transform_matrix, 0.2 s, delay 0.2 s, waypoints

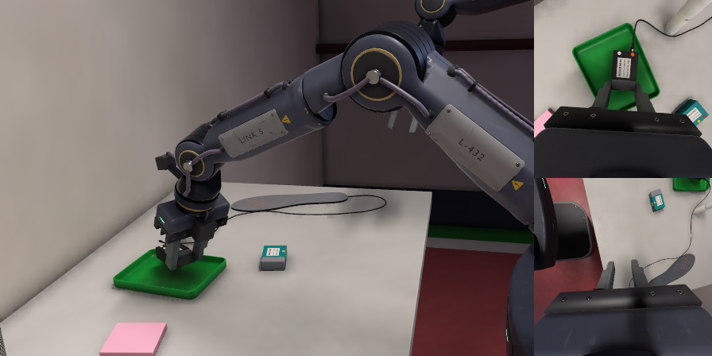R 380 -221 974, 21 31 -93, 98 -1 21, 30. L 692 90 807, 37 -21 -91, -50 -86 0, 41. Camera 197 892 1241, 37 -88 -31, -93 -37 -6
right matrix: -0.056 0.977 0.206 0.380 0.949 -0.012 0.314 -0.221 0.309 0.213 -0.927 0.974; gripper: 0.030
left matrix: 0.782 -0.503 0.367 0.692 -0.457 -0.864 -0.212 0.090 0.424 -0.002 -0.906 0.807; gripper: 0.041

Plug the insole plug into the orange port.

right matrix: -0.060 0.976 0.209 0.380 0.946 -0.011 0.324 -0.221 0.319 0.217 -0.923 0.973
left matrix: 0.781 -0.504 0.369 0.693 -0.457 -0.864 -0.212 0.090 0.425 -0.003 -0.905 0.786; gripper: 0.032
